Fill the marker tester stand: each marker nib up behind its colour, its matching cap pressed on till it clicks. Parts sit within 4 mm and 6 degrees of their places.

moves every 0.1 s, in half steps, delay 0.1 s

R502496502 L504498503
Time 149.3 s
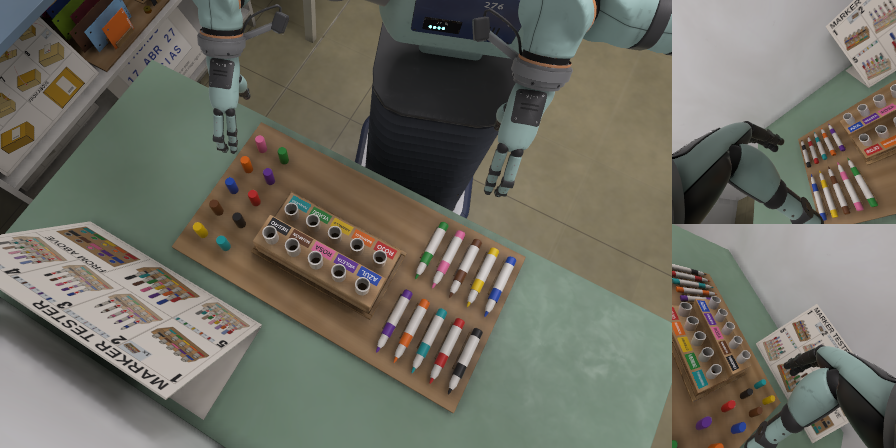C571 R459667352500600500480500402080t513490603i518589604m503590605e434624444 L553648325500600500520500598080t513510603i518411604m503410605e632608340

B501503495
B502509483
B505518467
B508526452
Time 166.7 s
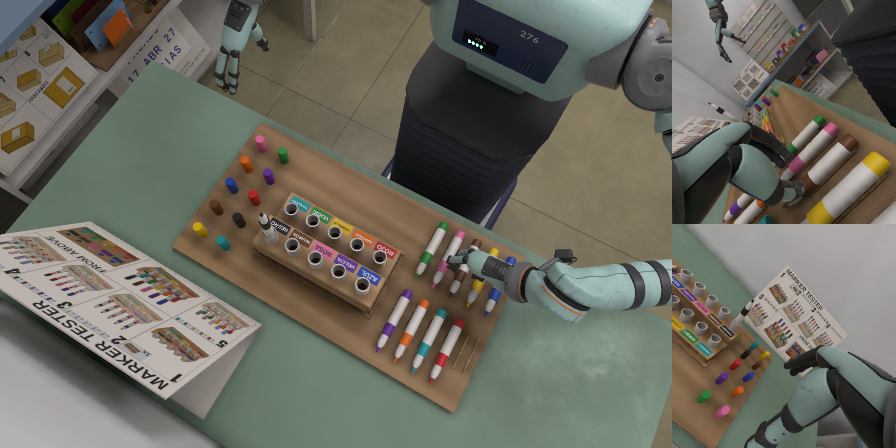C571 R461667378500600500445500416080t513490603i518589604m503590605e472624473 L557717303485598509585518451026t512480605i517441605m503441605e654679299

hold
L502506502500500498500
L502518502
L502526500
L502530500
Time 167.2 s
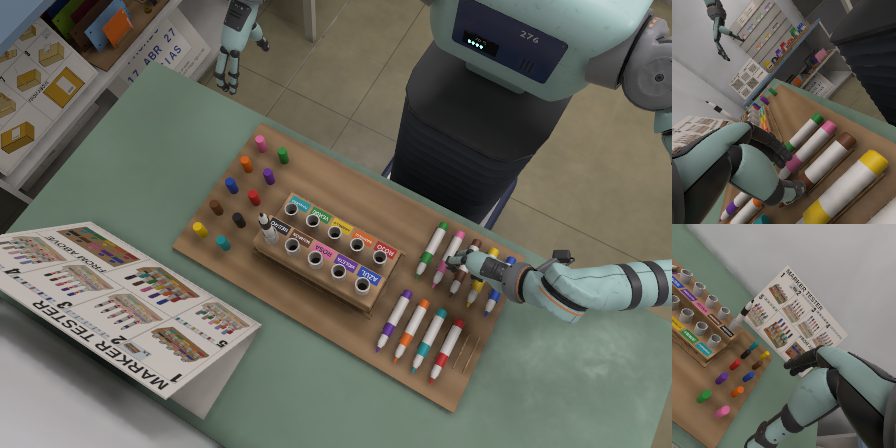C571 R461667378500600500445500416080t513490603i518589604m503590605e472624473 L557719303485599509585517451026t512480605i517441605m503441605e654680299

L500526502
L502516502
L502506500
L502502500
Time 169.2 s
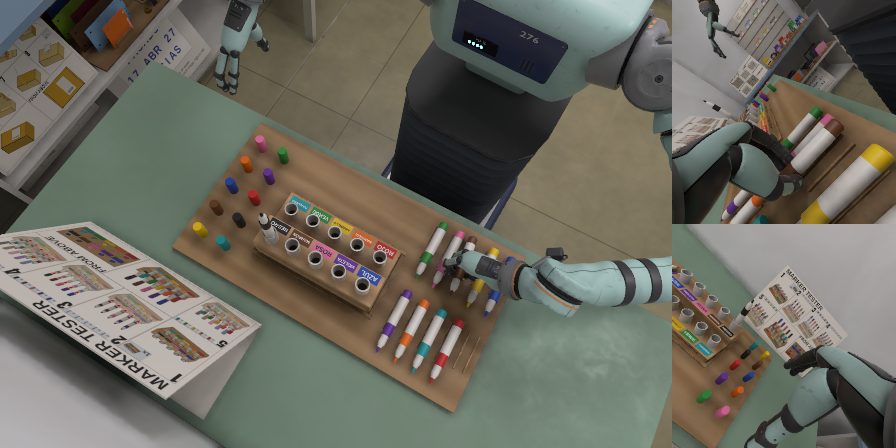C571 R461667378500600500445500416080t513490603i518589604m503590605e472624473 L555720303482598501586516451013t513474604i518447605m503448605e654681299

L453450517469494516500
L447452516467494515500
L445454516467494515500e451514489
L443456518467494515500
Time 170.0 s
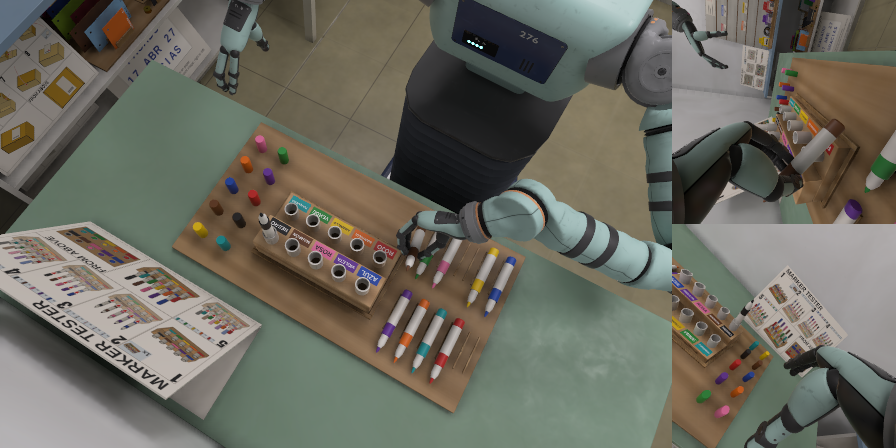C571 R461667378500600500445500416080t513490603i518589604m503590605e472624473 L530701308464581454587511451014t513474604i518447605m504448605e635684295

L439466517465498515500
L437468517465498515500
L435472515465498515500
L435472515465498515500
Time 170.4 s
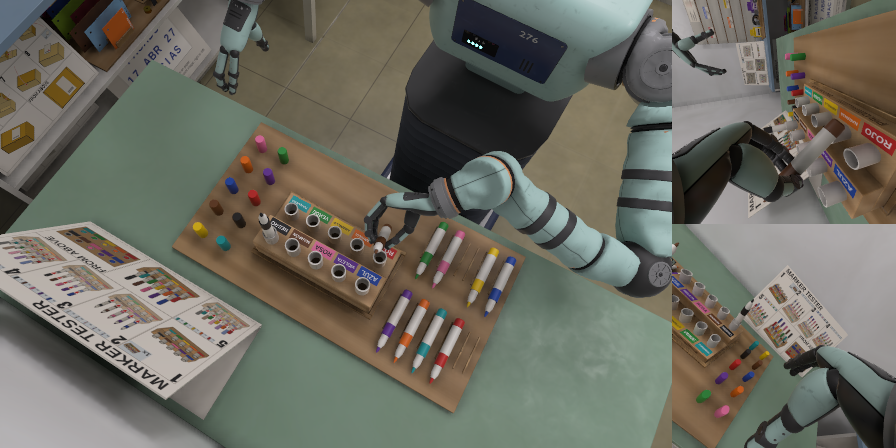C571 R461667378500600500445500416080t513490603i518589604m503590605e472624473 L515693311456562435586508450014t513474604i518447605m504448605e618688296

L435474513465500515500
L436476511465502515500
L434478510465502515500
L432482508465502515500
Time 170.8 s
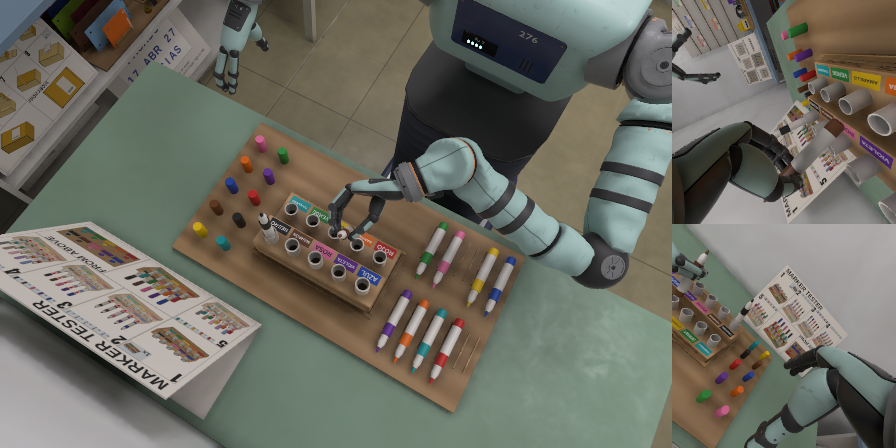C571 R461667378500600500445500416080t513490603i518589604m503590605e472624473 L500687312451538422586505448014t513474604i518447605m504448605e603690300

L432486506467502515500
L435492504467502515500
L439496501470504514500
L454500497476504511500
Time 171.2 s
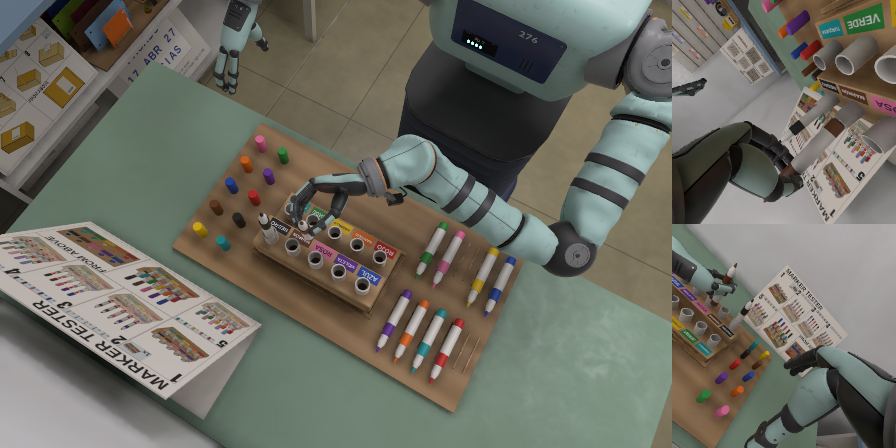C571 R461667378500600500445500416080t513490603i518589604m503590605e472624473 L484683313447512416585502447014t513474604i518447605m504448605e592690305

L472502498485502508500
L488502498
hold
hold
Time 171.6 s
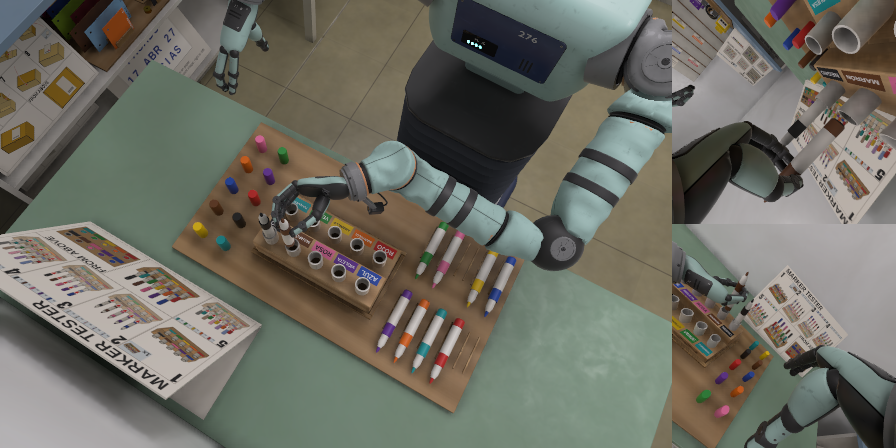C571 R461667378500600500445500416080t513490603i518589604m503590605e472624473 L478684313446502416584500446014t513474604i518447605m504448605e587690307

hold
hold
hold
L504496499
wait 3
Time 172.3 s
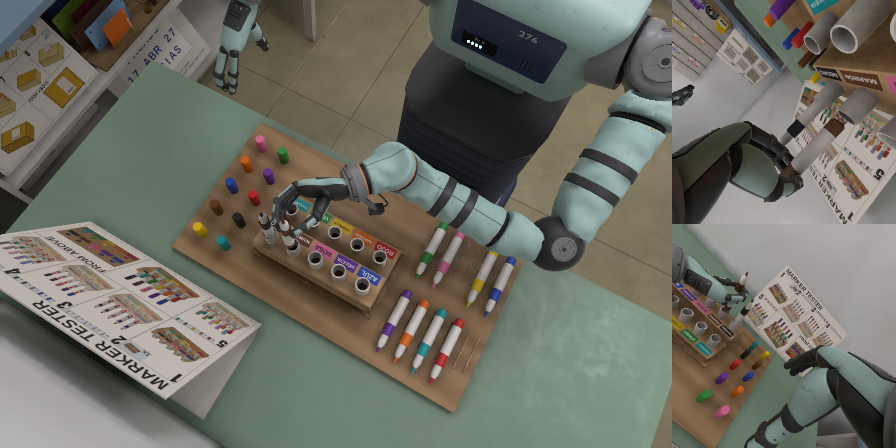C571 R461667378500600500445500416080t513490603i518589604m503590605e472624473 L478684313446502416584500446014t513474604i518447605m504448605e588690307

L504500503496500497500
L505506505494500497500
L505512505496500497500
L504514503
L502508500
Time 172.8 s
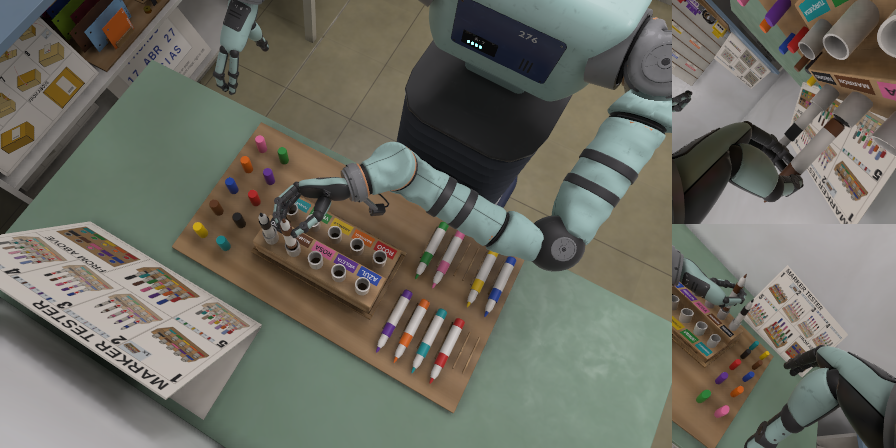C571 R461667378500600500445500416080t513490603i518589604m503590605e472624473 L479686313446501416584497446014t513474604i518447605m504448605e588690307

hold
hold
hold
L504510501
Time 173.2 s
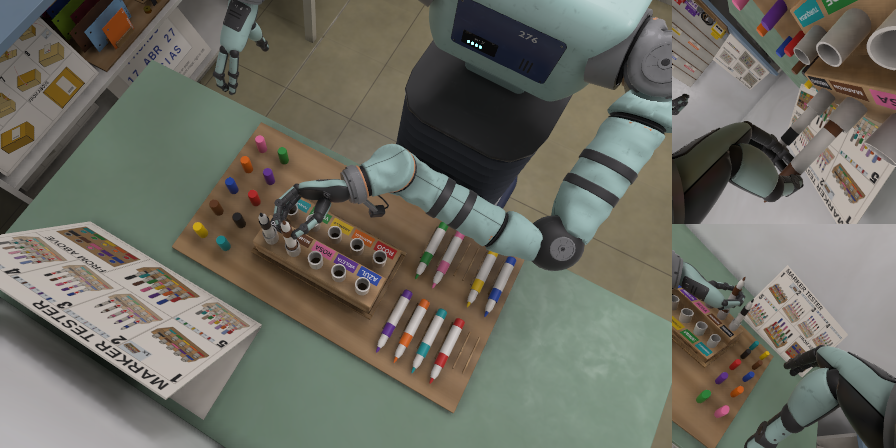C571 R461667378500600500445500416080t513490603i518589604m503590605e472624473 L479687313446501416584497446014t513474604i518447605m504448605e588691308

L504526501498500500500
L504528501
L502522500
hold
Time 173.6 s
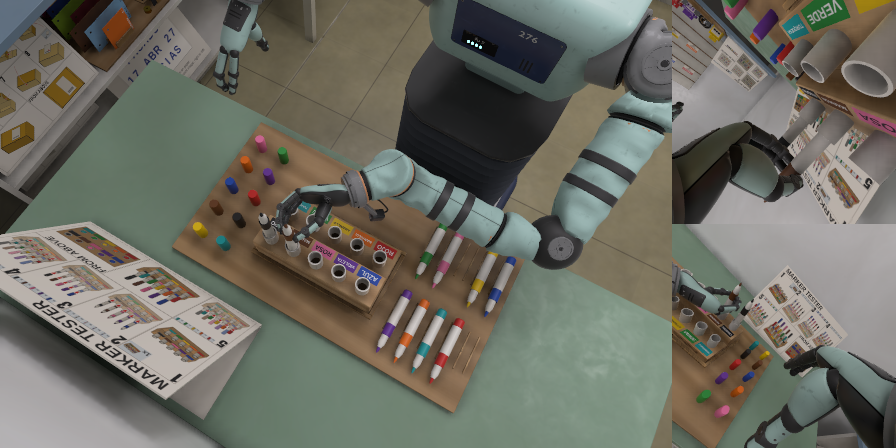C571 R461667378500600500445500416080t513490603i518589604m503590605e472624473 L479692313446501416584496446014t513474604i518447605m504448605e589694309

hold
L504498501
hold
Lt499494499i500503499m500502499
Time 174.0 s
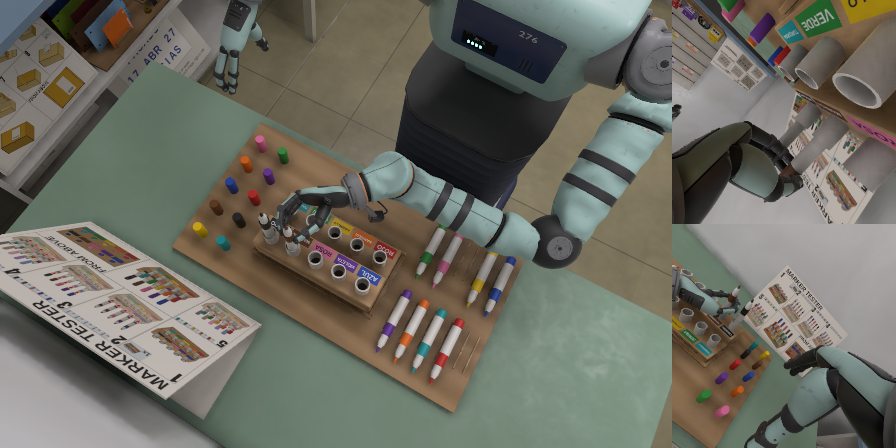C571 R461667378500600500445500416080t513490603i518589604m503590605e472624473 L479694313446501416584496446014t513474604i518447605m504448605e589695309

Lt500498500i500501500m500501500
L502498500t500501500i500499500m500499500
Lt500501500i500498500m500499500
L504498503t500502500i500498500m500498500
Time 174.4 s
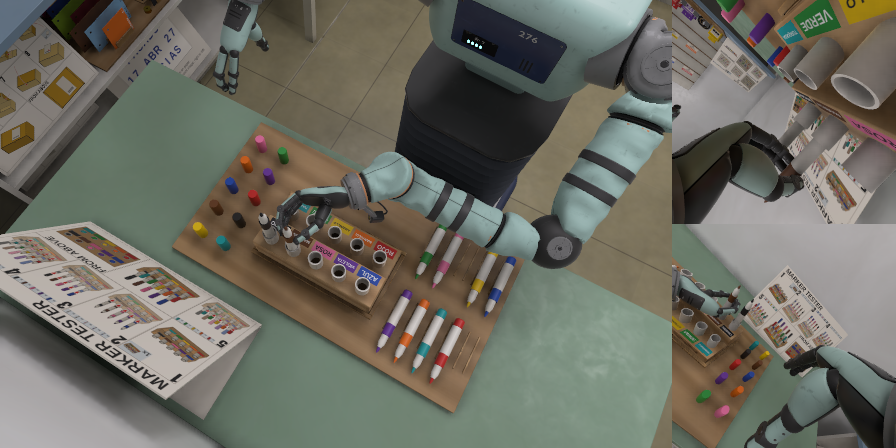C571 R461667378500600500445500416080t513490603i518589604m503590605e472624473 L479694313446501416584496446016t513475605i518447605m504447606e589695309

L509494507t500502500i500497500m500497500
L514490514502500500500t500504500i500496500m500495500e503496496
L527488522509502495500
L541488524517504492500
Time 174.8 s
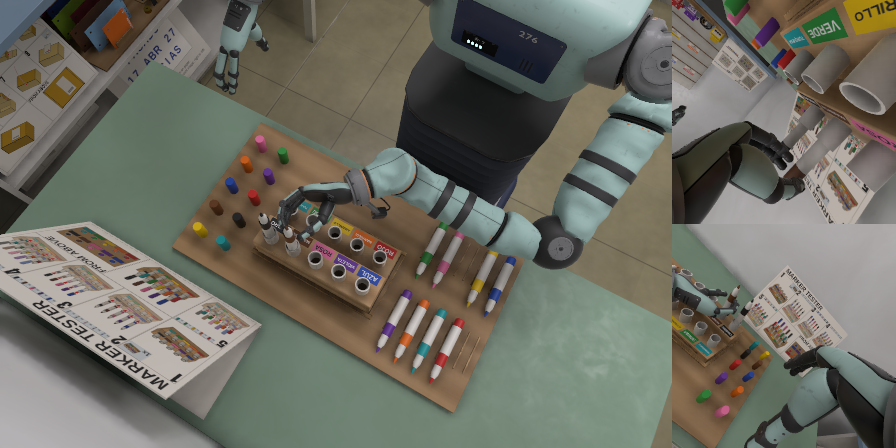C571 R461667378500600500445500416080t513490603i518589604m503590605e472624473 L481693316445502416584497445023t513478605i518443605m504443606e590695309

L552490518524506487500i500499500
L561494509531506484500t500501500
L564498502533506483500
L565500496533506483500
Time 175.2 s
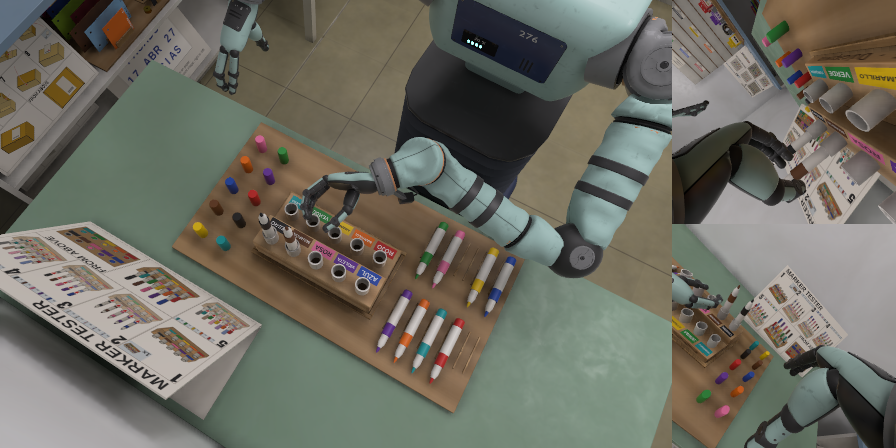C571 R461667378500600500445500416080t513490603i518589604m503590605e472624473 L492693319443524421581500441026t513480605i518442605m504441606e596694305

L564504491533504483500
L565506487535504481500
L563508485535504481500e558462466
L563508485533504481500e557460470
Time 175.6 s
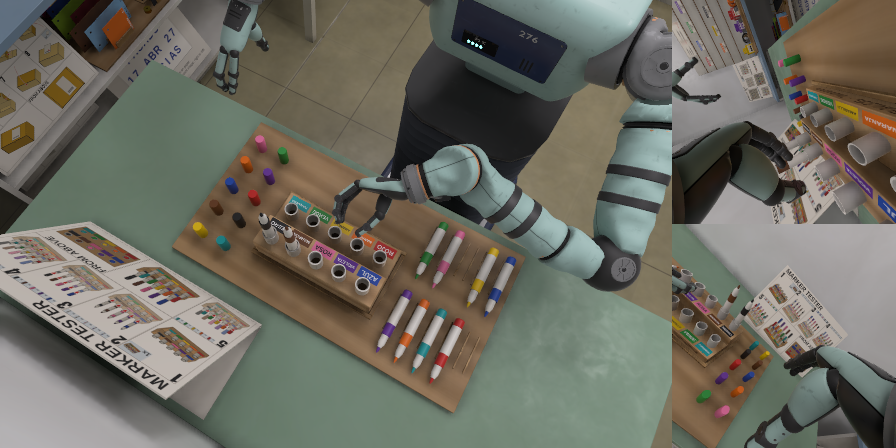C571 R461667378501600500445500416080t513490603i518589604m503590605e472624473 L506695317445550433579504439026t513480605i518441605m504441606e608690299

L563510485533502481500e558462474
L561512483535502481500e560462479
L561512483535502481500
L561514483533500481500
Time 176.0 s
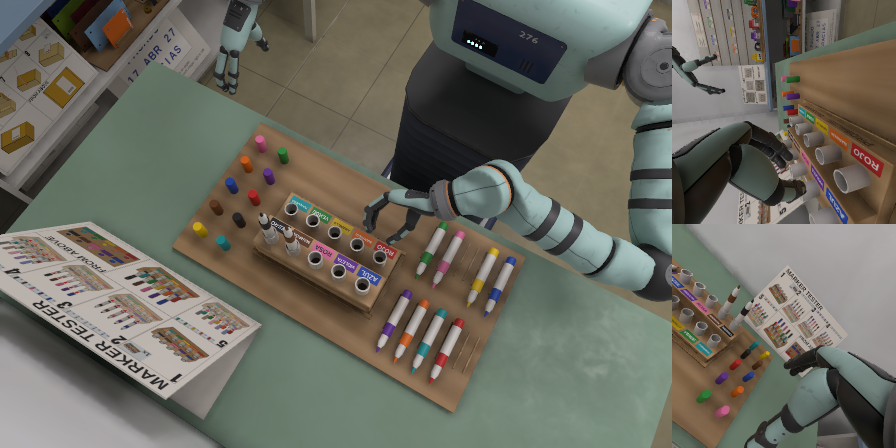C571 R461667378500600500445500416080t513490603i518589604m503590605e472624473 L519699315452572450578509439026t513480605i518441605m504441606e621682293

L560516481534500479500
L558518480535500479500
L558520480535500481500
L557524482535498481500
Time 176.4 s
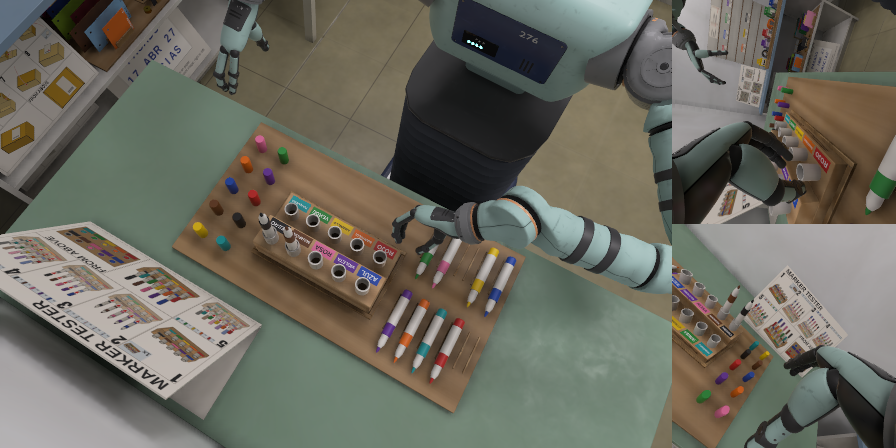C571 R461667378500600500445500416080t513490603i518589604m503590605e472624473 L532704311464589470580512441026t513480605i518441605m504441606e634674291

L555526482535496481500
L551530481535498483500
L547534485533498483500
L540534488529496484500
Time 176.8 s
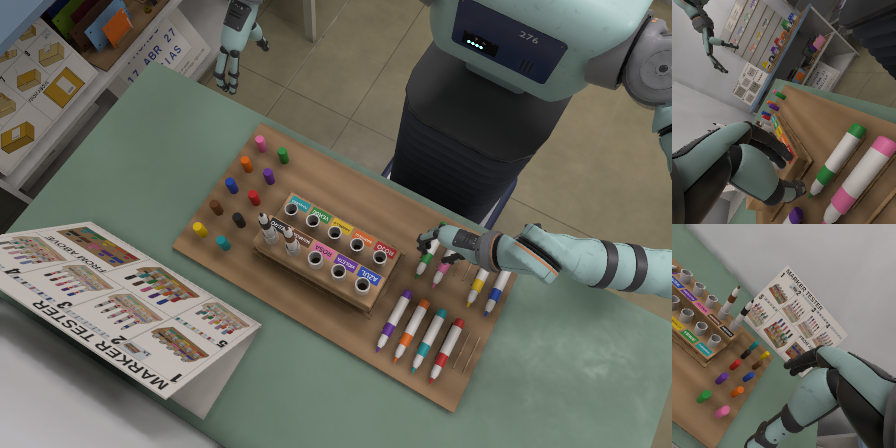C571 R461667378500600500445500416080t513490603i518589604m503590605e472624473 L544711308477597494583516446026t513480605i518441605m504441606e644671293

L529526492522496487500
L519516495515498492500
L508508499
hold
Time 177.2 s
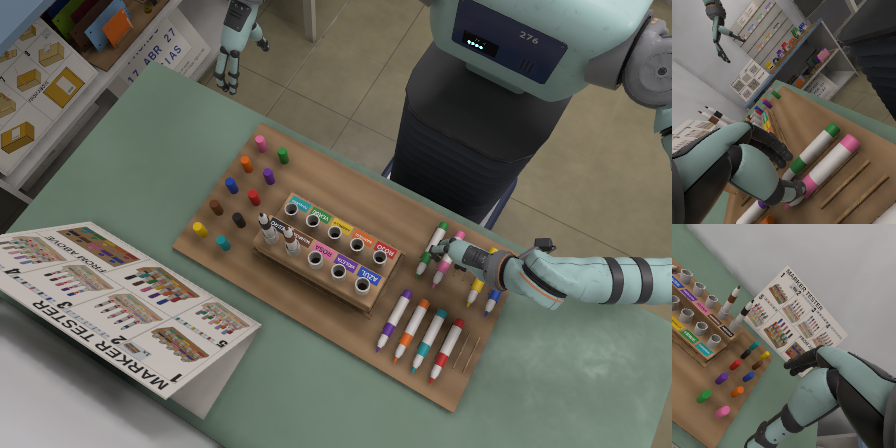C571 R461667378500600500445500416080t513490603i518589604m503590605e472624473 L550717307485598509585518450026t513480605i518441605m504441606e648673294

hold
hold
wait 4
L502508502
L502520502
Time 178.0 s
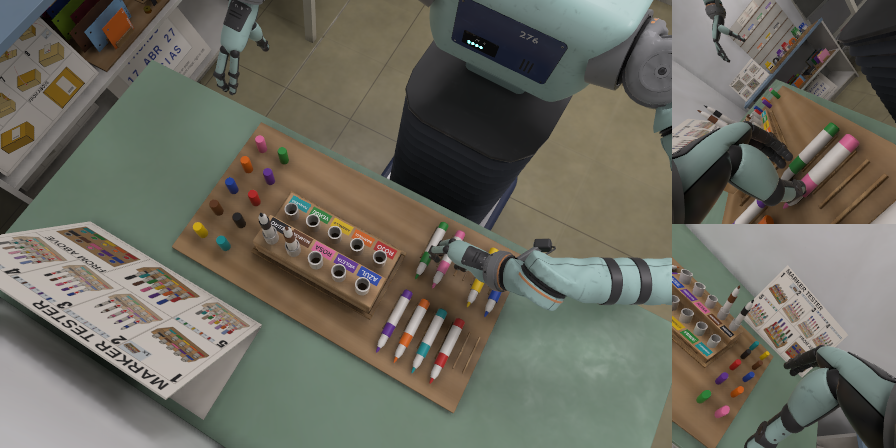C571 R461667378500600500445500416080t513490603i518589604m503590605e472624473 L550717307485598509585518450026t513480605i518441605m504441606e647673294

L502528500
L502530500
L502524500
L502516500
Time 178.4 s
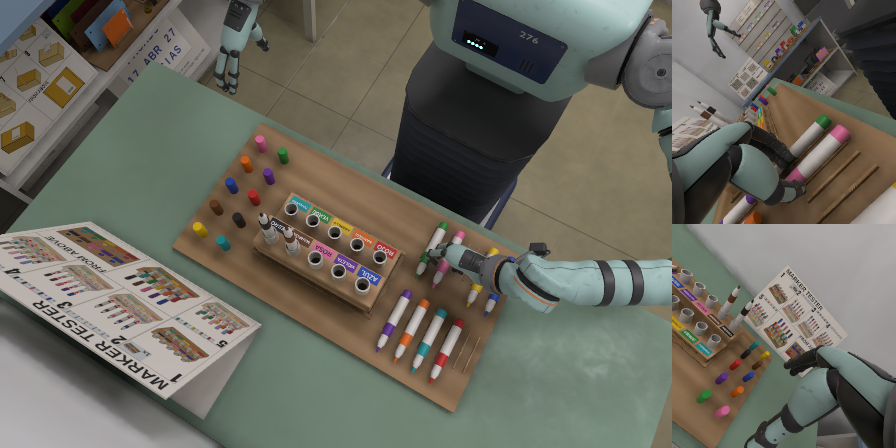C571 R461667378500600500445500416080t513490603i518589604m503590605e472624473 L550723307485598509585518450026t513480605i518441605m504441606e647676295

L502508502500500500500
L502502502
hold
Lt500503500
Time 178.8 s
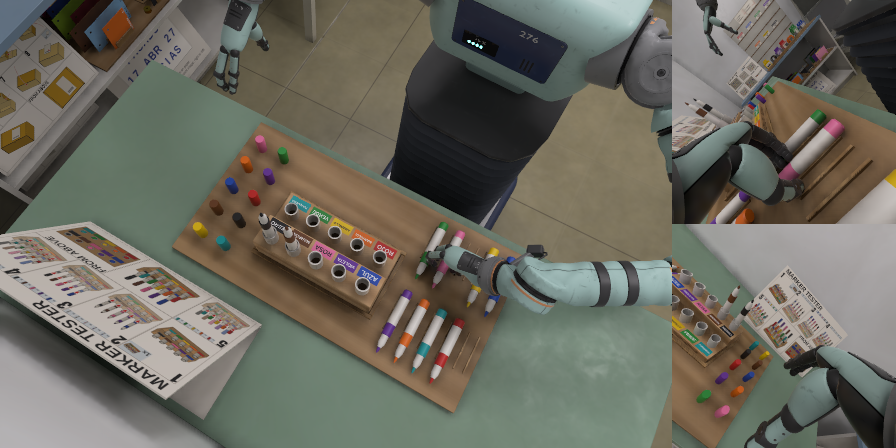C571 R461667378500600500445500416080t513490603i518589604m503590605e472624473 L550725307485598509585517450024t512478604i518441605m504441606e647678295

Lt500498500i500502500m500504499
Lt500496500i500504500m500506499
Li500504500
Lt500496500i500505500m500505500
Lt500495500i500505500m500499500
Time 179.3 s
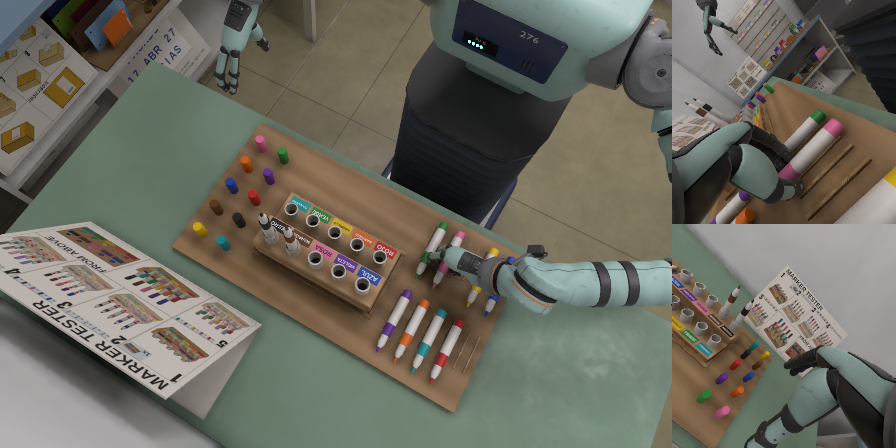C571 R461667378500600500445500416080t513490603i518589604m503590605e472624473 L550725307485599509585517450019t512477605i518445605m504445605e647678295

Li500499500
Lt500495500i500499500
Lt500494500
Lt500494500
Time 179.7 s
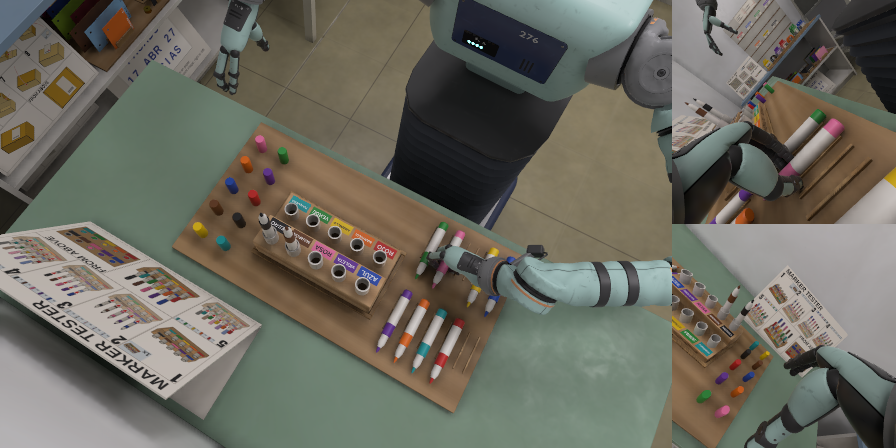C571 R461667378500600500445500416080t513490603i518589604m503590605e472624473 L550725307485599509585517450017t512474605i518445606m504444605e647678295

Lt500493499
Lt500496499i500502500
Lt501493498i500505499m500502500
L500498502t501491497i500507498m500503499
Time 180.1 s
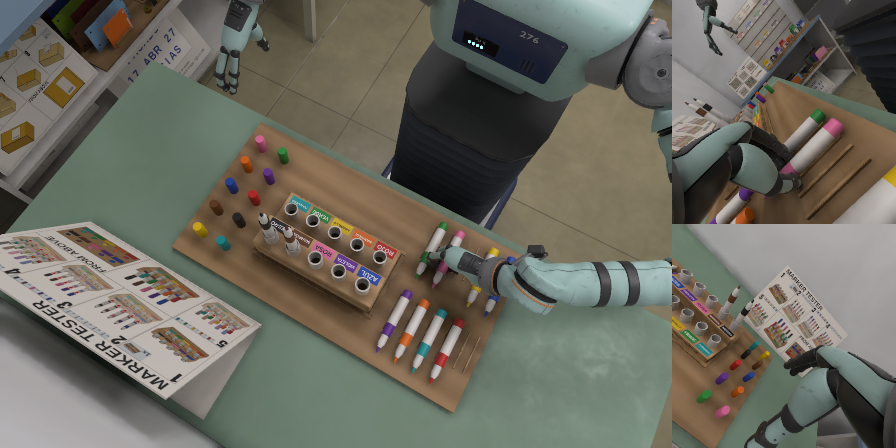C571 R461667378500600500445500416080t513490603i518589604m503590605e472624472 L550725307485599509585517450015t512472605i518445606m504444605e647678295

L498492502498500502500
L497480504495500503500t501491497
L493464505487500506500
L485452506478498511500
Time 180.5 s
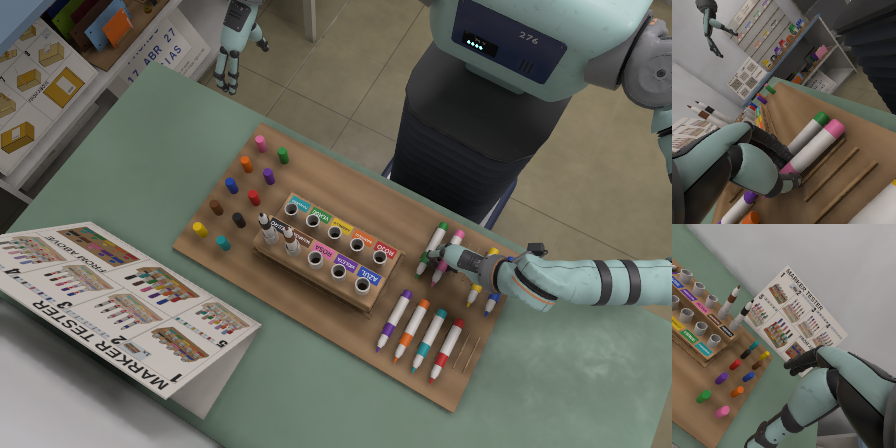C571 R461667378500600500445500416080t513490603i518589604m503590605e472624473 L549723307483598506585517450014t513472605i518446605m504445605e647677295

L477448507474498514500
L469450507471498516500
L463452507469498518500
L460454508467498517500
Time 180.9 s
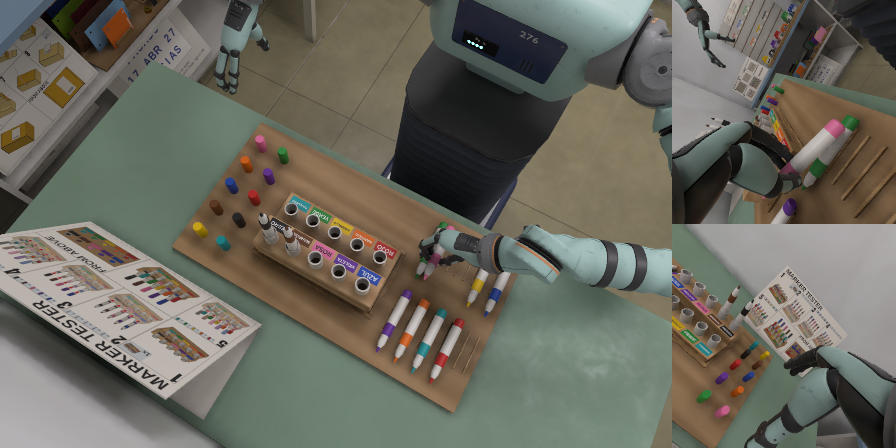C571 R461667378500600500445500416080t513490603i518589604m503590605e472624473 L543712308473595485584515448013t513471605i518446605m504445605e646672294

L458456508467498517500
L456458508467498517500
L457460506467498517500
L457462506467498517500
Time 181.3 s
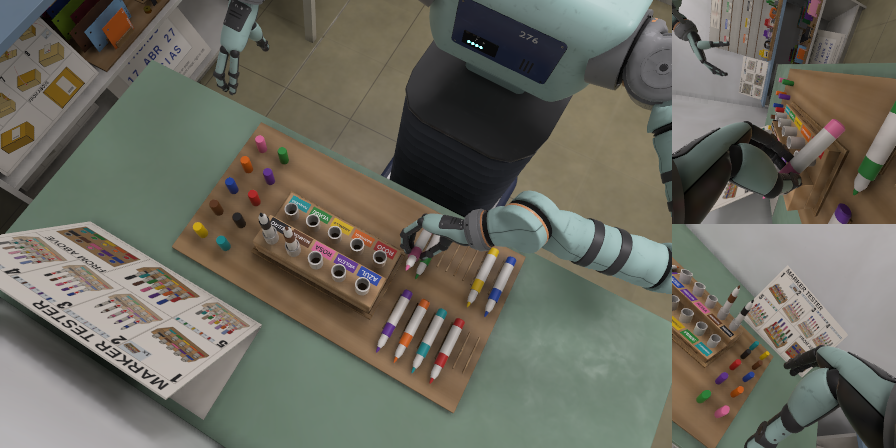C571 R461667378500600500445500416080t513490603i518589604m503590605e472624473 L532703308462584462583512445013t513471605i518446605m504445605e639673292

L455464505467496517500
L452466507467496517500
L450468507467498517500
L451468505467498517500
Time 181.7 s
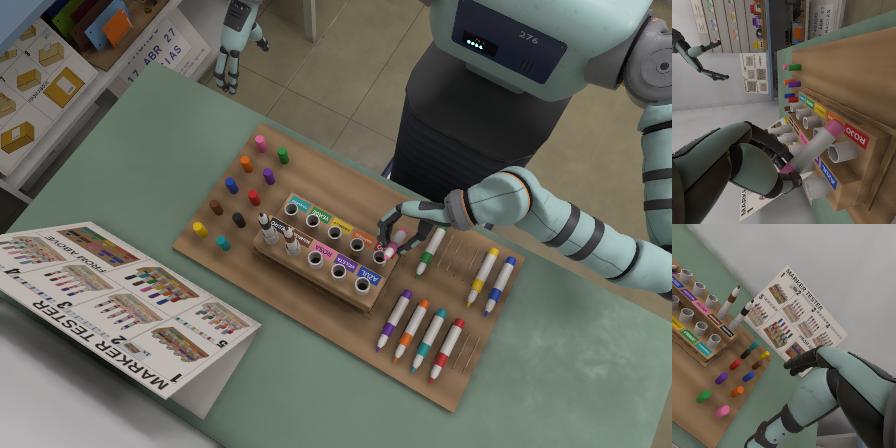C571 R461667378500600500445500416080t513490603i518589604m503590605e472624473 L521695308454567442583509445013t513471605i518446605m504445605e628678292

L451470503467498517500
L451474503467498517500
L449476502467498517500
L447478502467498517500
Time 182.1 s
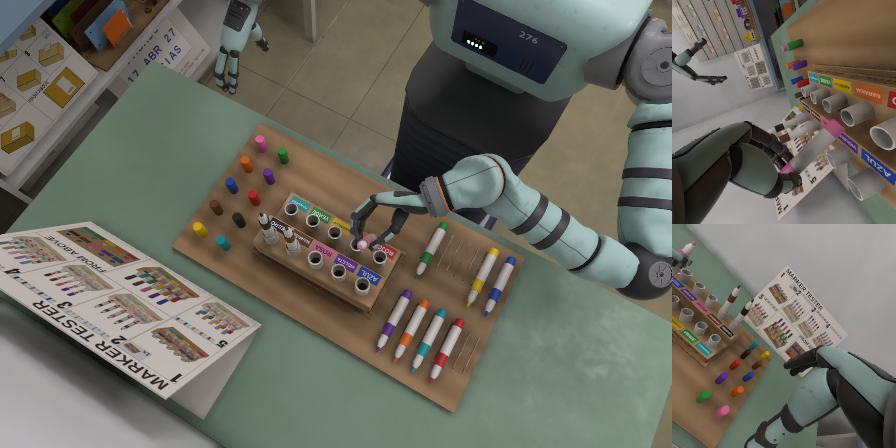C571 R461667378500600500445500416080t513490603i518589604m503590605e472624473 L509688308448544427583506444013t513471605i518446605m504445605e616683294

L445482502467498515500
L445486500465498515500
L446490496467498517500
L450498495471498516500
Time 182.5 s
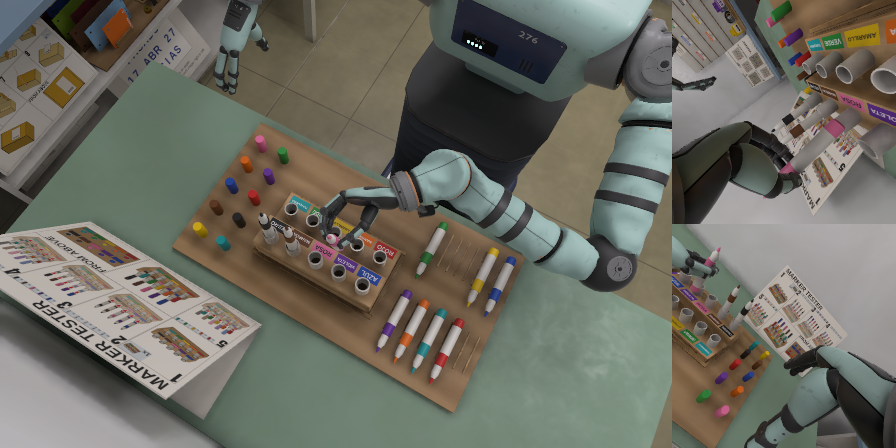C571 R461667378500600500445500416080t513490603i518589604m503590605e472624473 L496684308445518418583502445013t513471605i518446605m504445605e605687298

L464502497478500511500
L478502499485500506500
L492500499491500503500
L500500500
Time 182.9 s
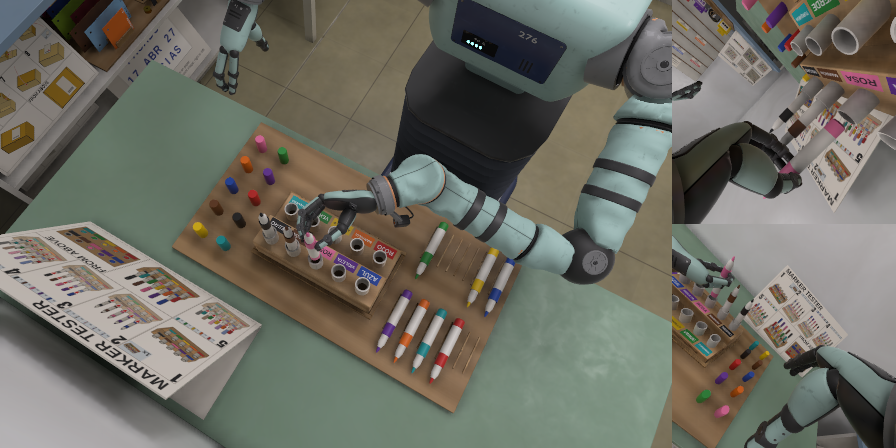C571 R461667378500600500445500416080t513490603i518589604m503590605e472624473 L489684307445502416584500445013t513471605i518446605m504445605e599690302

hold
hold
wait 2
L504496499
hold
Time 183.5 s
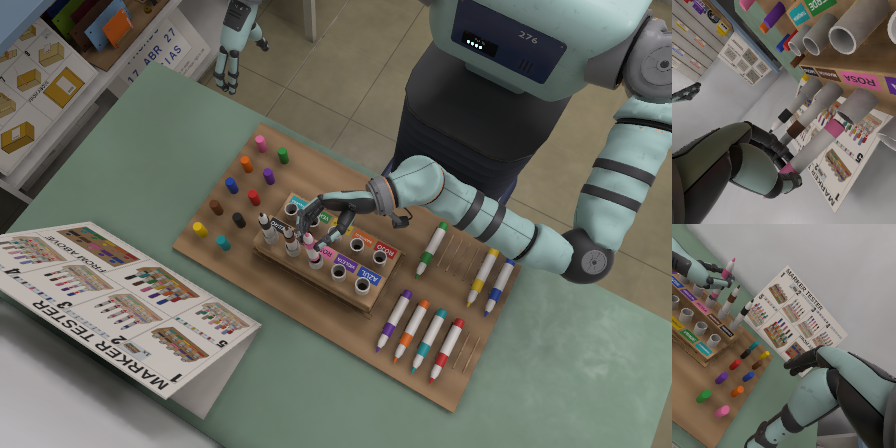C571 R461667378500600500445500416080t513490603i518589604m503590605e472624473 L489684307445502416584500445013t513471605i518446605m504445605e598691302

hold
hold
L506502503499500504500
L510506503499500506500
L508510503
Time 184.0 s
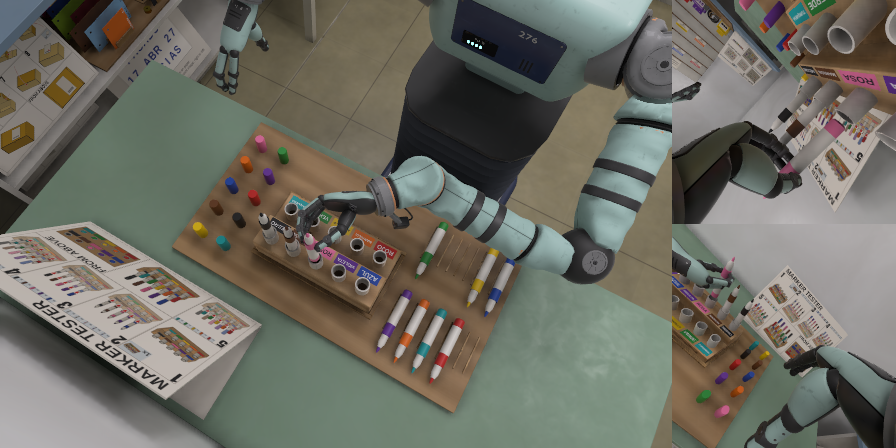C571 R461667378500600500445500416080t513490603i518589604m503590605e472624473 L489684307445501416584500445013t513471605i518446605m504445605e599691302

L504514501500500502500
L502510500
hold
hold
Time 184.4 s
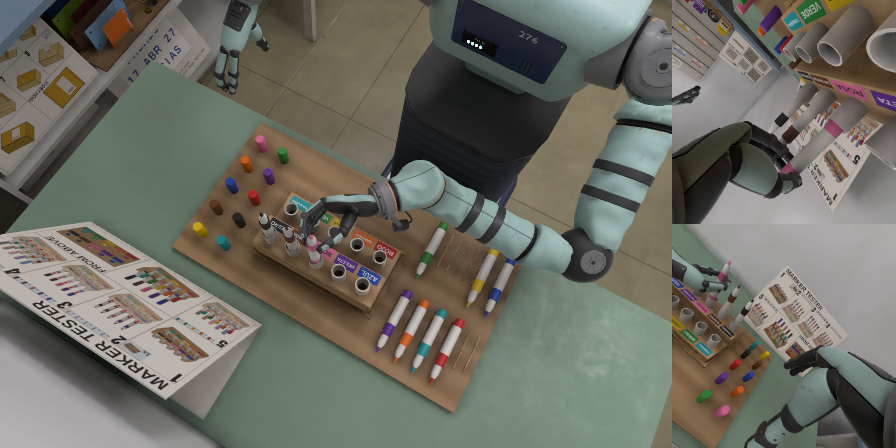C571 R461667378500600500445500416080t513490603i518589604m503590605e472624473 L490687307445500416584502445013t513471605i518446605m504445605e600694303

hold
L504510501
L504524501
L502528500
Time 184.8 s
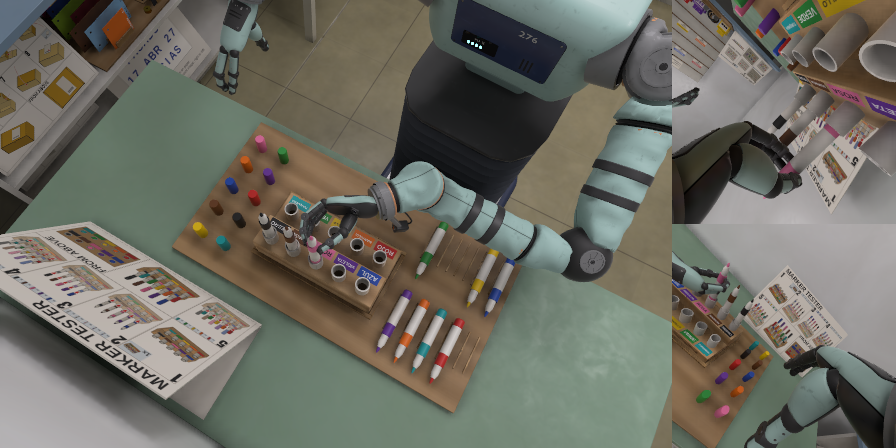C571 R461667378500600500445500416080t513490603i518589604m503590605e472624473 L490689307445500416584502445013t513471605i518446605m504445605e601695304

L502522500
L504512503
hold
hold
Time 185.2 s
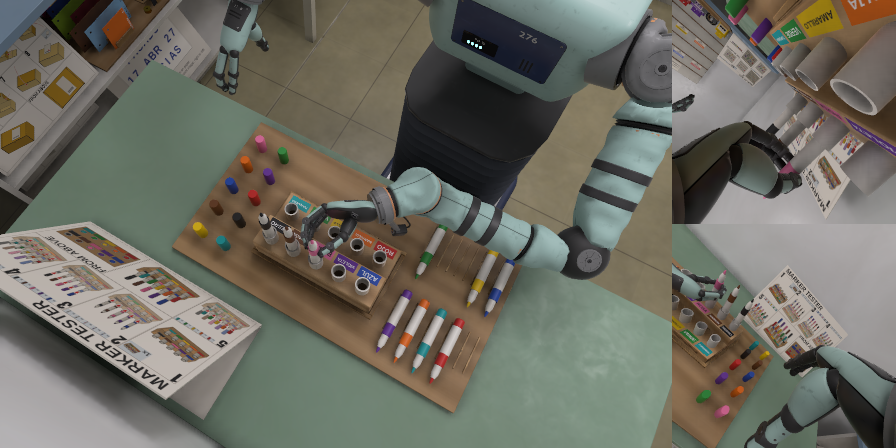C571 R461667378500600500445500416080t513490603i518589604m503590605e472624473 L490694307445500416584502445013t513471605i518446605m504445605e601698306

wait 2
Lt501494499i499505499
L502498500t500498500i500502500m500501500
Lt500501500i500499500m500499500
L504498501i500498500m500498500
